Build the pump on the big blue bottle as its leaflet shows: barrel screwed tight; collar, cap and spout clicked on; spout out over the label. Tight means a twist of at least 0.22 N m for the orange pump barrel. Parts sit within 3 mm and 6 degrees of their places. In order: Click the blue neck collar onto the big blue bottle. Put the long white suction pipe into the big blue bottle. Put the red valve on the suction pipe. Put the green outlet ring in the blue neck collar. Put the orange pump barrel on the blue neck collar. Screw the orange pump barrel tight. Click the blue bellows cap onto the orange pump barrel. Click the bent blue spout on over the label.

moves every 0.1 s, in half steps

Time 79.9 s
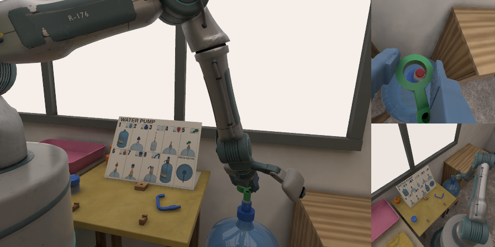C512 R562590417543571556579501438052e495457369

R523516495
R506510500
hold
hold
hold
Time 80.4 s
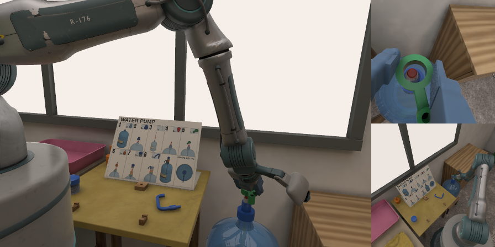C512 R564592417544571555579500438052e496460369

hold
hold
R495496503
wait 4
R496498499
R496500501
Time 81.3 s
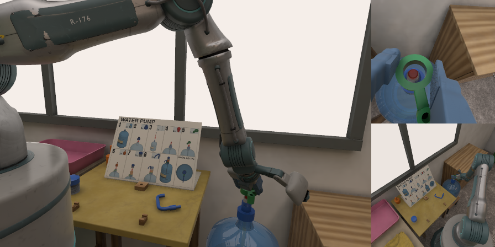C512 R564592417544571555579500438052e496460369

R495502503500498500500
R495502503
R496504501500498500500
R496508501
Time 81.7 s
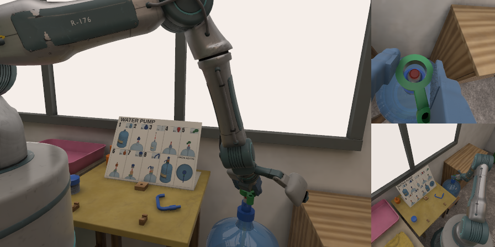C512 R563594418543571556579500439052e496461369

R498508499
R498508499
R498508499
R496508499
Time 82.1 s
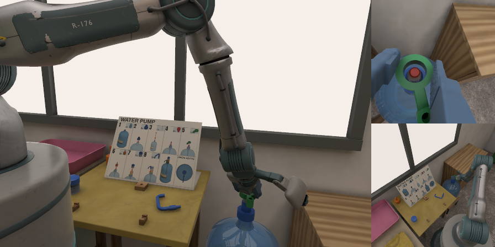C512 R563596418543571556579500439052e497463370

R496508499
R496508499
R498508499
R498508499
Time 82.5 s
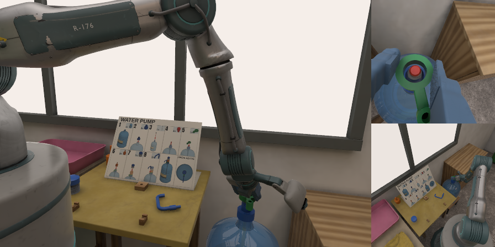C512 R563599418543571556579500439052e498465370

R498508499
R498508499
R498508499
R496508499
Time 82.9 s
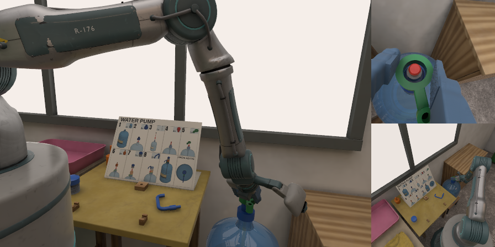C512 R563601418543571556579500439052e498467370

R496508499
R496512499
R498490499
hold
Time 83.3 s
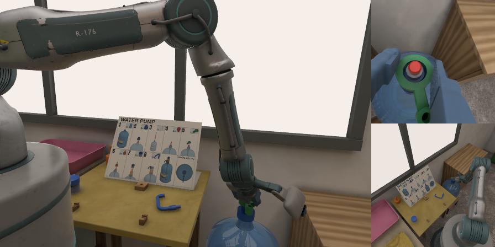C512 R563602418543571556579500439052e499469370

hold
hold
hold
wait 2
R496494501
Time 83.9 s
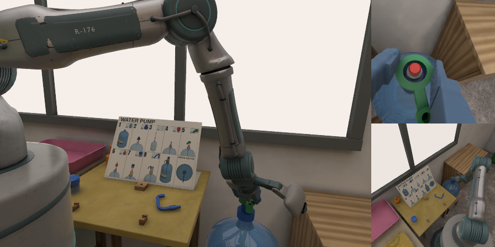C512 R563601418543571556579500439052e499468370

R496496501
R496502499
R496506499
R498508499
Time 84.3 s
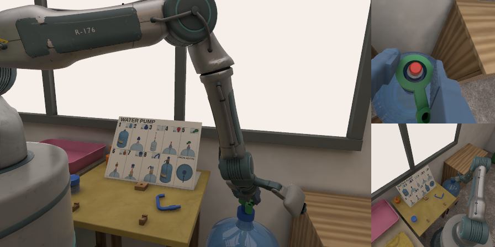C512 R563602418543571556579500439052e499468370

R498508499
R498508499
R496508499
R496508499
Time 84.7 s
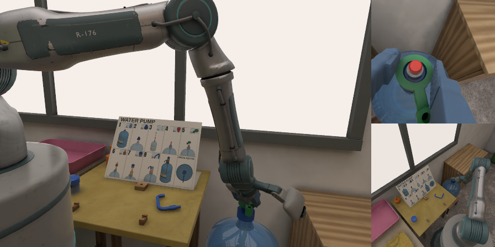C512 R563604418543571556579500439052e499471370

R498508499
R498506499
R498506499
R496508499
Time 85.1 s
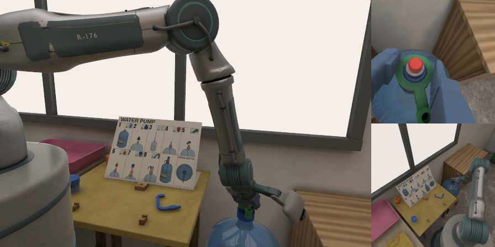C512 R563607418543571556579500439052e500473371

R496508499
R498508499
R498506499
hold
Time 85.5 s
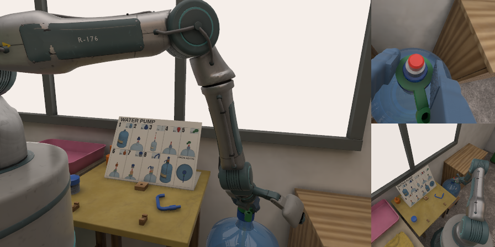C512 R563609418543571556579500439052e500475371

hold
hold
R498498499500500500513
hold
hold
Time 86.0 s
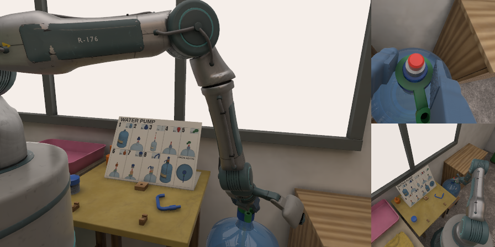C512 R563609418543571556579500439063e500475371

hold
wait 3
R499496496
R501496496
hold
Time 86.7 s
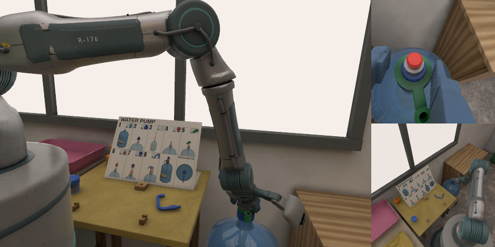C512 R563609418543571556579500439065e500475370

R498496499
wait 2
R495492496
R492484493
R490470486
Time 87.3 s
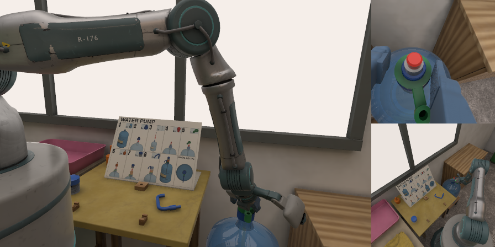C512 R563608417543571556579500439065e500474370

R483458482
R466444482499498502500
R449434489499496504500
R423434510498488506500
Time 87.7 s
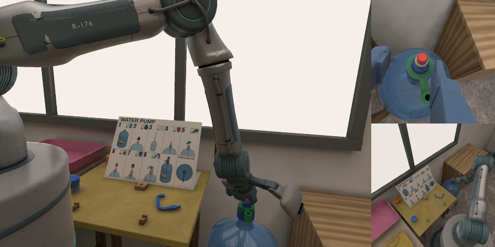C512 R557597414541572556580501440065e497462368

R401440532496478505500
R390448549495468503500
R388456555495460503467
R386462556496450501500
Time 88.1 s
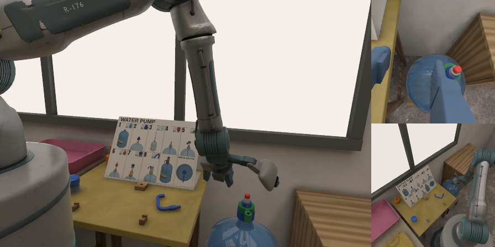C512 R536587422528574561590501457065e489448372

R385462558497444497500
R385464560497440495500
R382466561497436495500
R385468560498434493500
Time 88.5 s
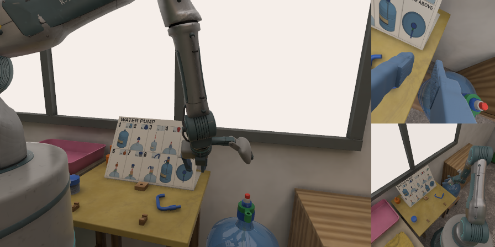C512 R513579435504576565600496497032e482440378

R388468557499434491500
R392470556499434489500
R393472555499434489500
R397474554500436487500
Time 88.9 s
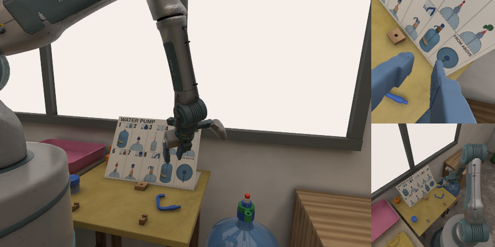C512 R491574446480577561590489543032e473435386

R400474553500436487500
R403476550500436487500
R406476548501436485500
R406478546503436486500
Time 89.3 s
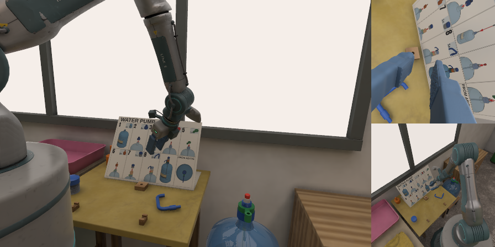C512 R471569456463580547560481578032e463432395

R409480545503436484500
R411482544501438484500
R413480545502440482500
R413482545502440482500
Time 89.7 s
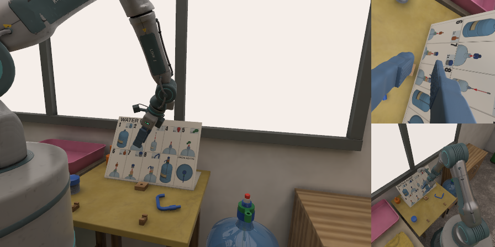C512 R453566466456585529516476596032e451431404

R414484543504440482500
R416486543505440480500
R418488542503440480500
R418490544503440478500
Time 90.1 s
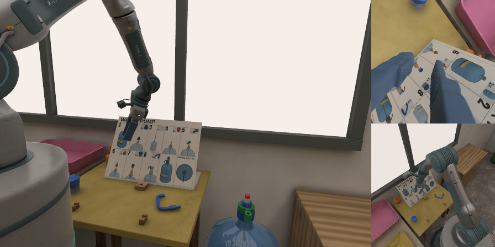C512 R436563475460591512470475592032e437430412

R418492544503440478500
R418494544505440479500
R417498546505442479500
R416504548506442477500
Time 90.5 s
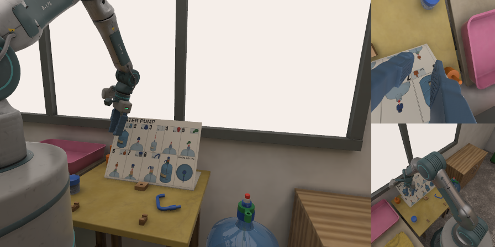C512 R419562485473596499430481569032e422433419

R414512549505442474500
R413530551504446476500
R415548551503452480500
R423566552503460484500
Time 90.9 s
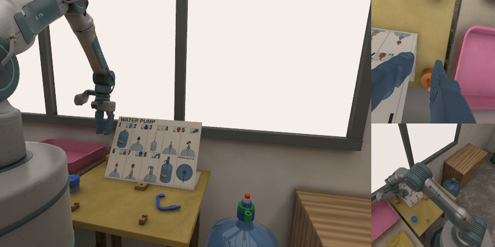C512 R401569496492599494406495535032e406442427

R437574557506468487500
R468570569511482493500
R499556584513494498500
R527534583511500499500
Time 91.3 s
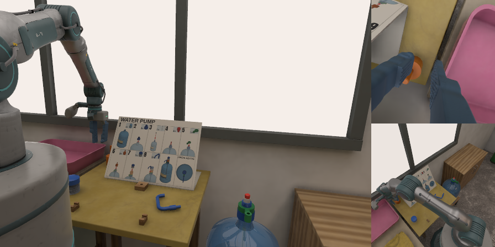C512 R392583511500600498402500520032e398461436

R539516572
R533504551
R521502530
R511498512
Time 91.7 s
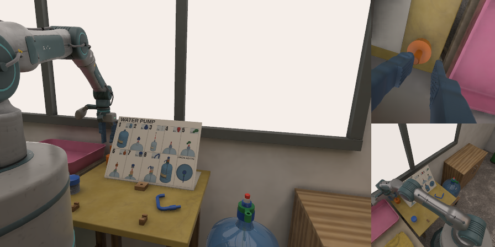C512 R398586523500600500402500520032e401473440

hold
hold
hold
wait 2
R504496495
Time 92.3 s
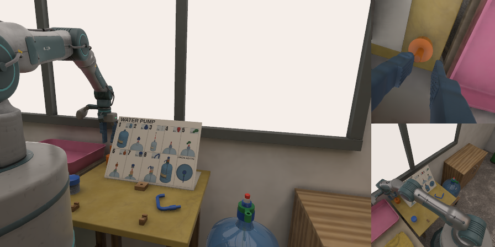C512 R399586524500600500402500520032e402474440

R504496493
hold
hold
R503498497
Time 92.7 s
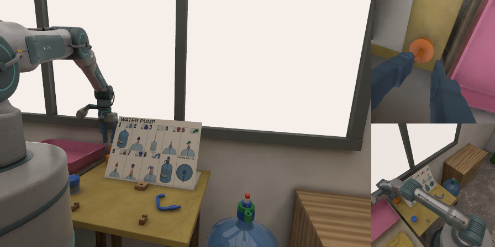C512 R399586523500600500402500520032e402473440

R511506493
R520516492
R522534491
R517546493500500500500
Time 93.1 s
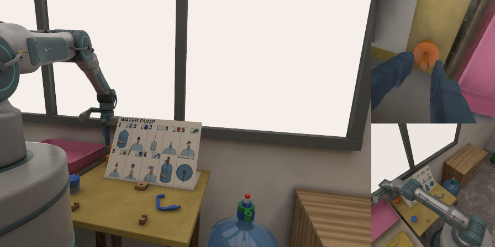C512 R403592522500600500402500520032e404475440

R508552494
R503548497
R503536497501500498500
R503524497
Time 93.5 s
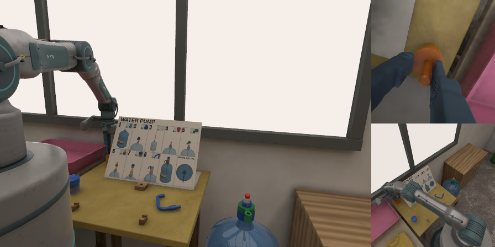C512 R404602522501600500402501520032e404483442

R503512497
R503504497
R503500497
hold
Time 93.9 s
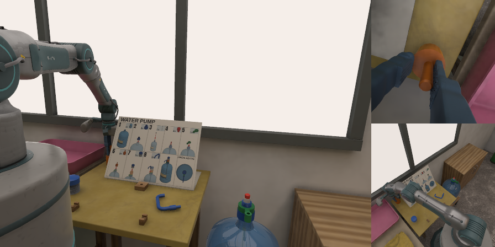C512 R404603522501600500402501520032e404485442

hold
R501496496500500500482
hold
hold
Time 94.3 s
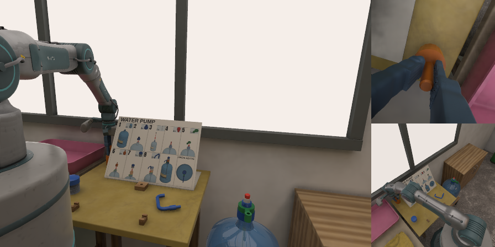C512 R404603522501600500402501520015e404485442

hold
R501496496500500500497
hold
hold
R499492497
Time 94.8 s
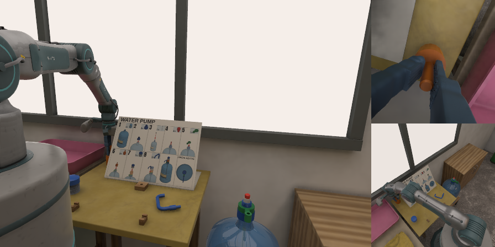C512 R404603522501600500402501520015e404485442

R499488497
R496486492
R494486485
R487480477
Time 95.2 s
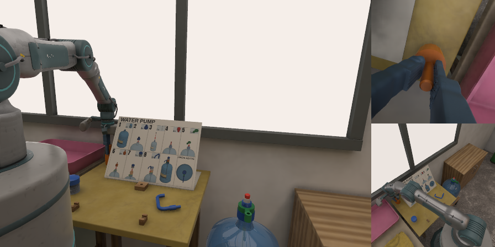C512 R403601521501600500402501520015e404483442

R481472464
R469458447
R463448428496498501500
R468446407489492501500
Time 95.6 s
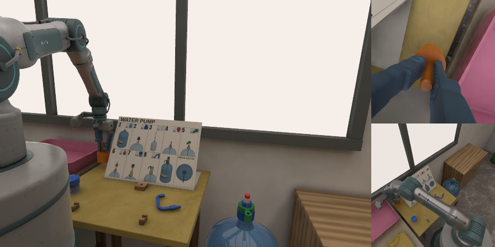C512 R397593509501600498402501519015e401467438

R483452389483484501500
R503464379480478502500
R523476377478472503500
R547486381477466505500
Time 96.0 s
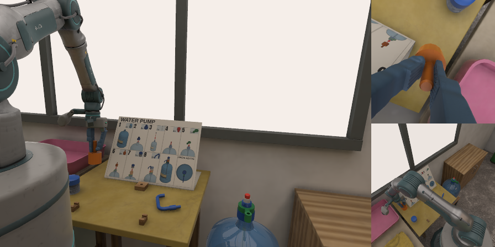C512 R398586484501599486400501501015e400451432

R565488389478462507500
R580488400482460511500
R591488411485460514500
R600490418486460516500
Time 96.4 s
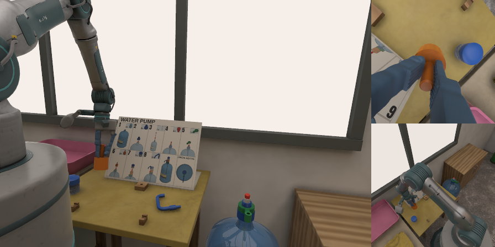C512 R415584465498597475404491473015e410443428

R603490421490462518500
R605490426494464519500
R608488431495466520500
R609490433497468520500
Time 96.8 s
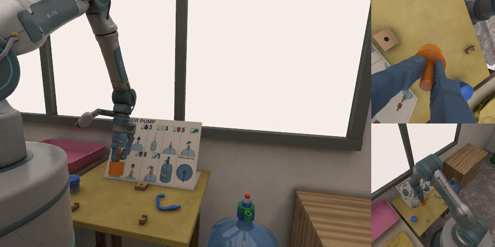C512 R436583450491595470416476451015e426440423

R610490436502468520500
R610490436504468518500
R612488439507468517500
R613490441509470516500
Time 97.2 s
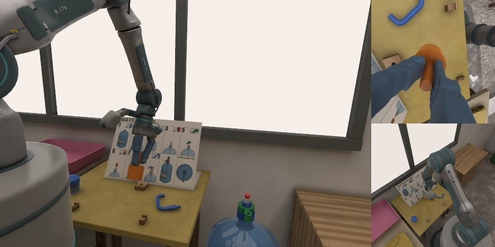C512 R458581438483594471434468432015e443438415

R614490444512470515500
R613490445515468511500
R615490446518468510500
R617490449519466506500
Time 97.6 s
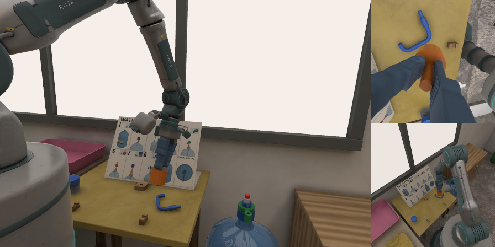C512 R482579427479595478454471416015e459437404

R618490451518466504500
R617488455518464502500
R618490458519462500500
R621490461518460496500
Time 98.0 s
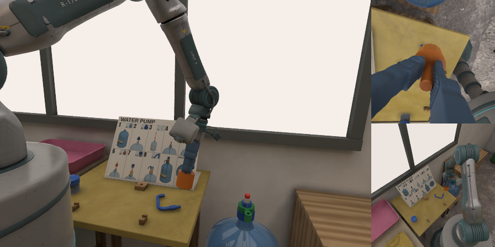C512 R506578418481597487479483404015e471438392

R623490468518458491500
R625490479516460489500
R628490490515464486500
R626494507514472484500
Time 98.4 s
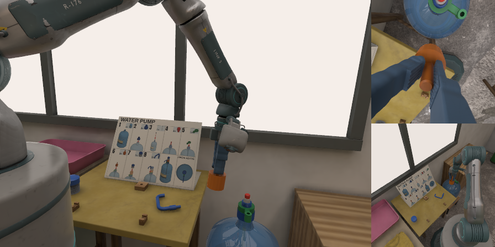C512 R532576415490599495506495400015e480443385

R620498519511478480500
R602512522508484482500
R578522518506492487500
R547528510504498493500
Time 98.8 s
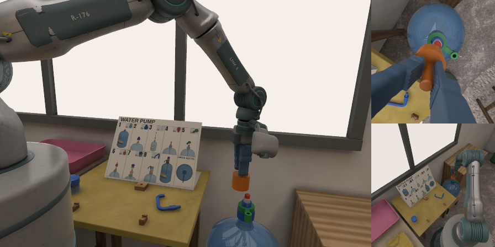C512 R551580419499600500515500401015e486452384

R522524503
R506512500
R498502499
hold
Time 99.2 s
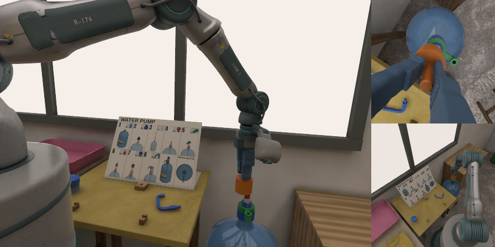C512 R553583419500600500515500401015e488456384

hold
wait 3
R496496501
hold
R496496501
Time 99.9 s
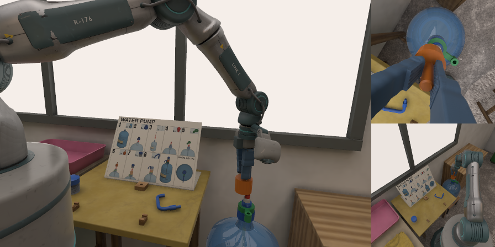C512 R553583420500600500515500401015e488456385

hold
hold
R505496491
R513498486
R514510484
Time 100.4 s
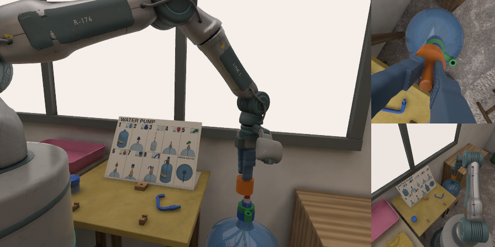C512 R554583418500600500515500401015e489457384

R511522487
R505528491499500497500
R499524496
R496518499
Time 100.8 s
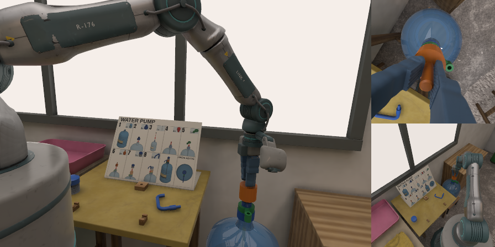C512 R556588417501600500515500401015e491461384

R496512499
R498504499
hold
hold
